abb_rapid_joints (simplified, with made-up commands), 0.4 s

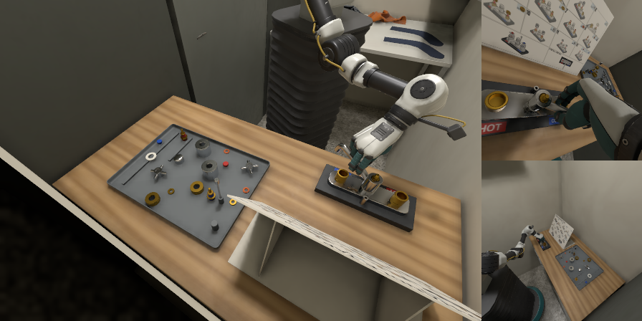R joints 41 -2 53 -40 -96 86, 561 -320 95, -5 -2 -100, 2 -100 2, 12, tips 15 33 124, 23 60 125, 6 59 125, -10 43 56, -22 42 51. Torso joints 448. Base. Camera 747 -781 589, -58 28 -76, 47 88 -4
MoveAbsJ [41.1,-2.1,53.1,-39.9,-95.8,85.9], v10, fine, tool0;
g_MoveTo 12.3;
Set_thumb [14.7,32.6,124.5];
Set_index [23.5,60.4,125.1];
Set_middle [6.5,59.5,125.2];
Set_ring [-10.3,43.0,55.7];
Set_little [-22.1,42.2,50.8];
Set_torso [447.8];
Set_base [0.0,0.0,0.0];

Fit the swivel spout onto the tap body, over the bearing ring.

MoveAbsJ [41.2,-2.2,52.8,-39.9,-95.8,86.0], v10, fine, tool0;
g_MoveTo 28.9;
Set_thumb [14.3,22.4,123.9];
Set_index [23.6,71.0,125.3];
Set_middle [6.6,70.8,124.8];
Set_ring [-10.3,42.0,57.7];
Set_little [-21.5,41.7,51.2];
Set_base [0.0,0.1,0.0];
